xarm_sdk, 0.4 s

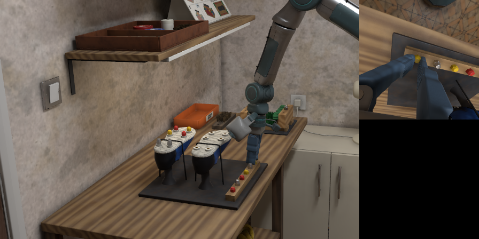R 522 -230 866, 12 4 -99, 24 97 7, 12. Camera 476 1542 1557, 16 -94 -29, -99 -15 -5
arm.set_servo_cartesian([522.4, -230.4, 865.6, 176.1, 6.4, 165.8])
arm.set_gripper_position(110)

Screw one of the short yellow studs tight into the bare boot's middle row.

arm.set_servo_cartesian([522.3, -230.9, 930.6, 176.3, 6.5, 165.8])
arm.set_gripper_position(86)
